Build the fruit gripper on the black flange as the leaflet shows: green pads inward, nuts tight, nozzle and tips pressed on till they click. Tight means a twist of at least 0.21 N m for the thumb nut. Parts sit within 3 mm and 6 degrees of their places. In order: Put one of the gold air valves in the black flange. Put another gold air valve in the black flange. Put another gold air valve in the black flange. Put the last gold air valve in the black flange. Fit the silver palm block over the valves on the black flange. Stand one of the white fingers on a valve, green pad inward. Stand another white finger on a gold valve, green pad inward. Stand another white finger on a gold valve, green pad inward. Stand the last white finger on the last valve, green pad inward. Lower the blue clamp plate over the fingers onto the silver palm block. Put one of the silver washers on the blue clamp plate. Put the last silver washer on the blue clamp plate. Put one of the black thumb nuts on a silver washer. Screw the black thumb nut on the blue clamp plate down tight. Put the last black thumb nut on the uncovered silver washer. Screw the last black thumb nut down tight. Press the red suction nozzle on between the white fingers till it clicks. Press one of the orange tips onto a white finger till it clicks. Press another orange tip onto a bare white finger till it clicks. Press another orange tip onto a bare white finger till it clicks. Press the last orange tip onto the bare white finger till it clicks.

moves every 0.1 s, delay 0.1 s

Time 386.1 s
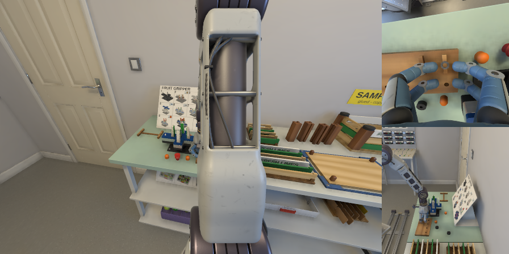C531 R517624381500600500404500528020t518482631i518518631m482519630r482481630e518485324 E448531

Rt500504500i500495500m500495500r500505500
Ri500495500m500495500r500505500
Rt500503500i500495500m500495500r500505500
Rt500503500i500496500m500495500r500505500
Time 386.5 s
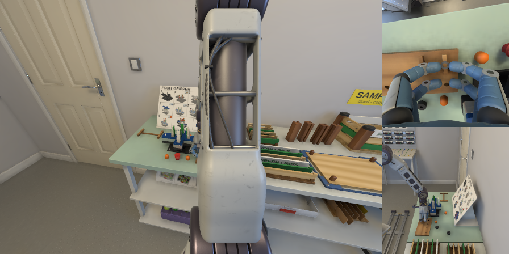C531 R517624381500600500404500529012t518486631i518513631m482513630r482487630e518485324 E448531

Rt500500499i500498499m500499499r500501499
Rt500502497i500495496m500497497r500503497
Rm500498498r500502498
R500496500t500504499i500494498m500496499r500504499
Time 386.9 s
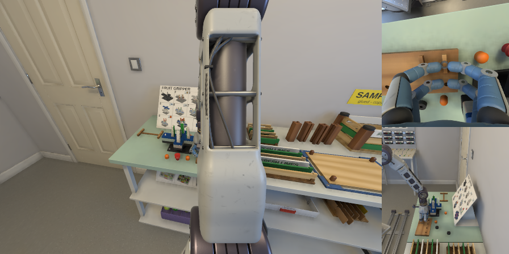C531 R517624381500600500404500529010t518486630i518512630m482510629r482490629e518485324 E448531

R500486500t500504499
R500471500
R500455500
R497445502500498500500
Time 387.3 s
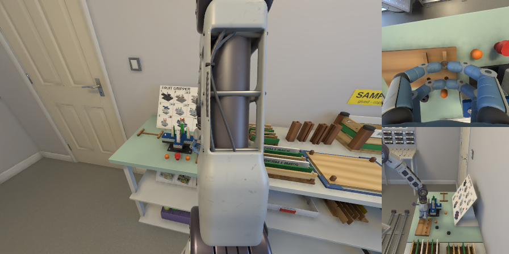C531 R517613381500600500404500529009t518486631i518511631m482507629r482493628e518481316 E448531

R491440506500496500500
R478448513500492500500
R463462523500486500500
R450477531499481500500
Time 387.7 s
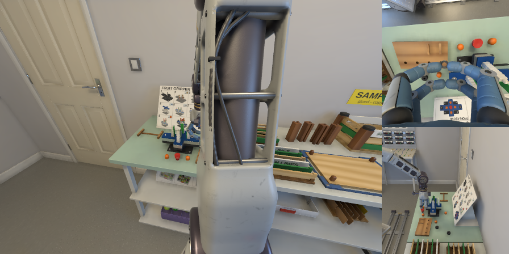C531 R508592386500600501402500517009t518486631i518511631m482507629r482493629e515478307 E448531

R445486534499479500500
R444489534500479501500
R444490535500478501500
R444491535500478501500
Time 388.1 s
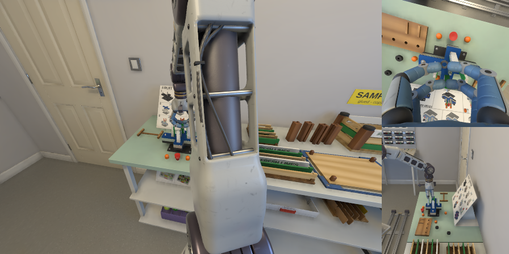C531 R485586400500600500401500487009t518486631i518511631m482507629r482493629e507482317 E448531

R444495535500479500500
R452509529500482501500
R466533521500487501500
R482547511500493501500
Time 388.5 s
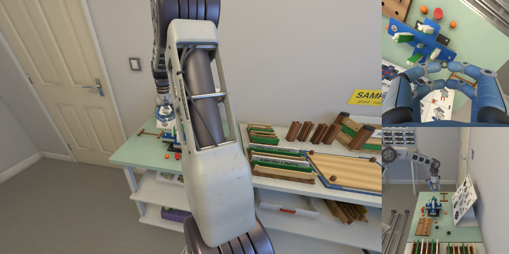C531 R466591411500600499407500462009t518486631i518511631m482507629r482493629e497491330 E448531

R493547504
R499536500
R500525500501500500500
R500513500
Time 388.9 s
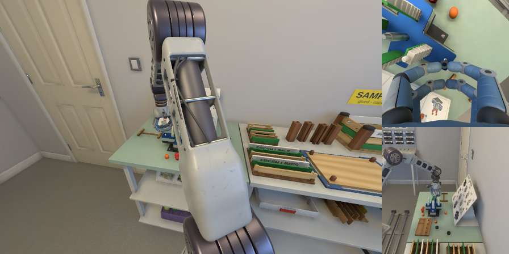C531 R464605412500600499408500460009t518486631i518511631m482507629r482493629e494496336 E448531

R501506500
hold
R500500500
hold
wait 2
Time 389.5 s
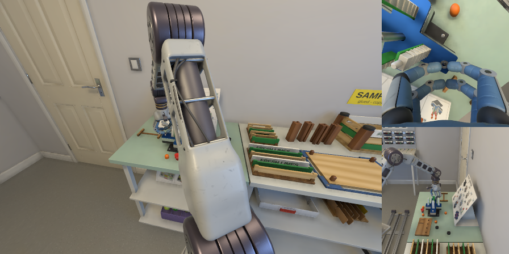C531 R464608412500600500408500460009t518486631i518511631m482507629r482493629e494496337 E448531

R499501501502500500500
R497503501504500501500
R497505501
R499506500501500500500
hold
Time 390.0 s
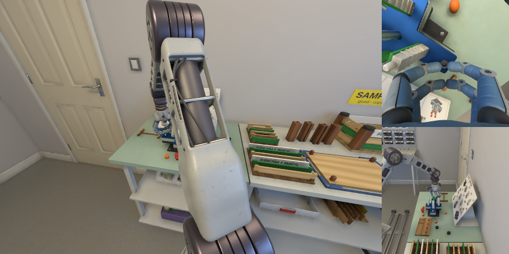C531 R463609413499600503408501460009t518486631i518511631m482507629r482493629e493496336 E448531

hold
hold
R500497500
R500494500
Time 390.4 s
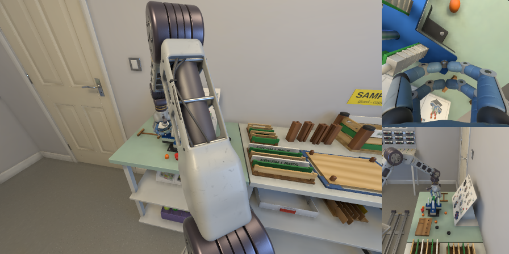C531 R463610413500600503408501460009t518487631i518511631m482507629r482493629e493496336 E448531

R500494500
R500496500
hold
hold
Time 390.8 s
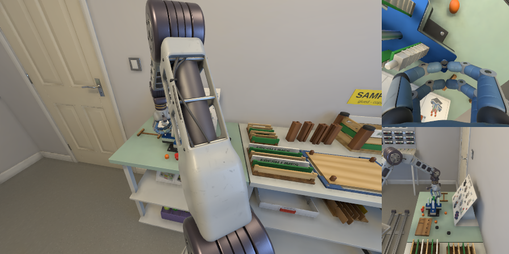C531 R463608413500600503408501460009t518487631i518511631m482507629r482493629e494496336 E448531

hold
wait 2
R500502501501500501500
R501504501502500501500
R501505501
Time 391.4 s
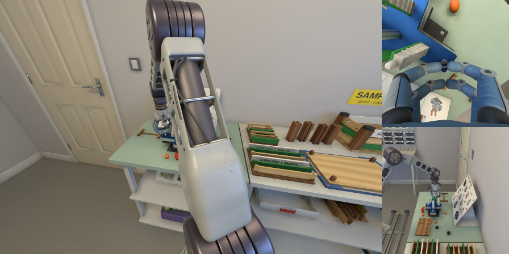C531 R463608413499600504408501460009t518487631i518511631m482507629r482493629e494495336 E448531

R500505500t500503499i500494497
hold
hold
hold
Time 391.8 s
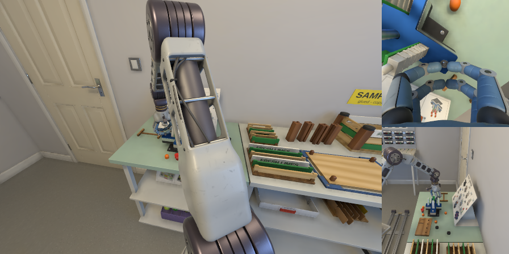C531 R463610413499600505408501460009t518486631i518511630m482507629r482493629e494496336 E448531

hold
R500497500
R500495500i500495497
R500494500
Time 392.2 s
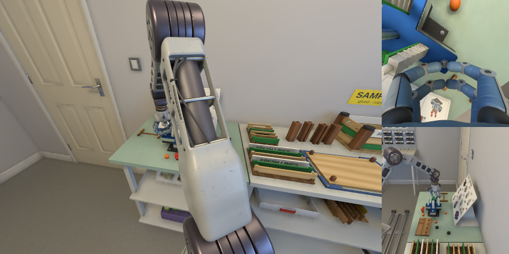C531 R463609413499600505408501460009t518486631i518511630m482507629r482493629e494496336 E448531

R500496501t500503498
R500497500
R500499500
hold
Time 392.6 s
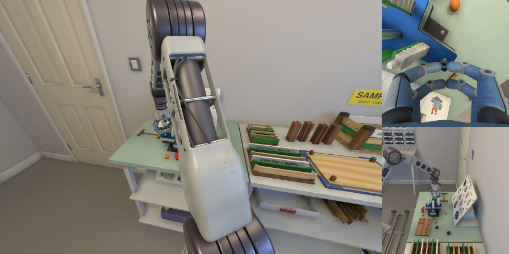C531 R463607413499600505408501460009t518486631i518511630m482507629r482493629e494495335 E448531

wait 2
R500501500501500497500
R499502501502500494500
R498504501502500494500
R499504501502500495500
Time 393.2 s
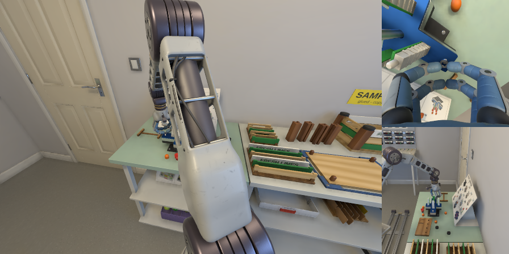C531 R463608413504600507409506460009t518486631i518510630m482507629r482493629e492496335 E448531

R500504500501500497500
R500504500
R500504500i500496499
hold
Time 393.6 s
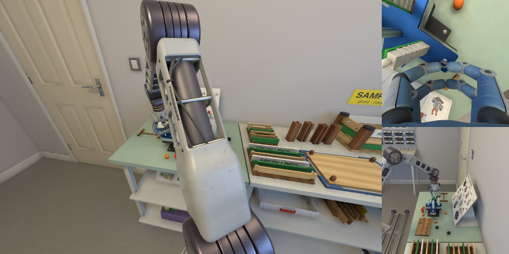C531 R463609414507599508409510460008t518486631i518510629m482507629r482493629e491496335 E448531

hold
R500503500
R500505500
hold
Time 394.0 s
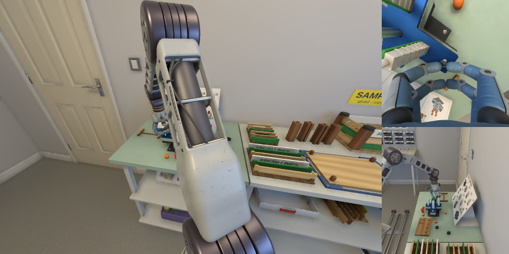C531 R463610414507599508409510460008t518486631i518510629m482507629r482493629e491496336 E448531

Rt500505498i500496499m500497499r500503499
Ri500495499
Rt500502500i500497500m500500501r500500501
Rt500501500i500498500
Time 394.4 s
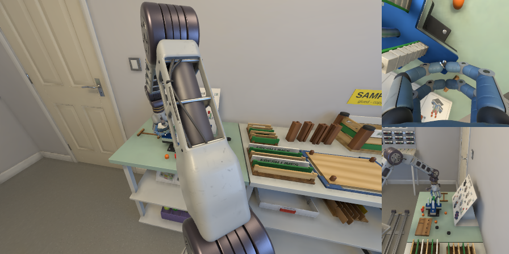C531 R463611414507599508409510460003t518489630i518508629m482507628r482493628e491497336 E448531

Rm500501501r500499501
Rt500500499i500499499
Ri500499500
Rm500501500r500499500
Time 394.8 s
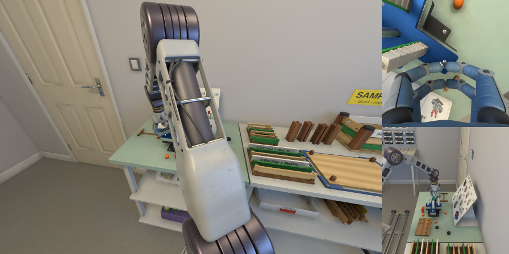C531 R463610414507599508409510460003t518489630i518508630m482508630r482492630e491497336 E448531

Rt500500501i500500501
Rt500500501i500500501
Rt500500501i500501500
Rt500499499
